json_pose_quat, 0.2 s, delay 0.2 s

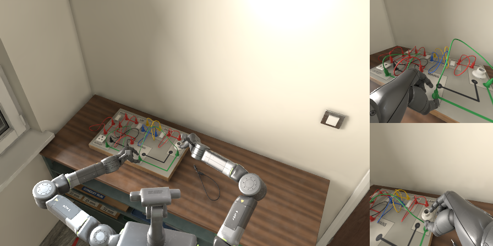R 653 30 988, 17 64 -75, 98 -22 3, 11, tips 15 28 124, 15 66 126, 7 43 74, -10 40 66, -21 39 59. L 577 257 903, 33 -55 -77, -89 -45 -7, 19, tips 15 -23 125, 15 -71 126, 7 -44 70, -10 -41 62, -22 -40 56. Base. Camera -447 -196 2364, 67 13 -74, 21 -98 2
{"right": {"position": [0.653, 0.030, 0.988], "rotation": [0.212, -0.727, -0.587, -0.286], "gripper": 0.011, "thumb": [0.015, 0.028, 0.124], "index": [0.015, 0.066, 0.126], "middle": [0.007, 0.043, 0.074], "ring": [-0.010, 0.040, 0.066], "little": [-0.021, 0.039, 0.059]}, "left": {"position": [0.577, 0.257, 0.903], "rotation": [0.152, 0.794, -0.503, 0.306], "gripper": 0.019, "thumb": [0.015, -0.023, 0.125], "index": [0.015, -0.071, 0.126], "middle": [0.007, -0.044, 0.070], "ring": [-0.010, -0.041, 0.062], "little": [-0.022, -0.040, 0.056]}, "base": [0.000, 0.000, 0.000]}

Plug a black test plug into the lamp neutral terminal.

{"right": {"position": [0.652, 0.030, 0.989], "rotation": [0.213, -0.724, -0.591, -0.285], "index": [0.016, 0.066, 0.126]}, "left": {"position": [0.553, 0.292, 0.961], "gripper": 0.020, "thumb": [0.015, -0.024, 0.124], "index": [0.015, -0.070, 0.126], "middle": [0.006, -0.044, 0.074], "ring": [-0.010, -0.041, 0.065], "little": [-0.021, -0.039, 0.059]}}
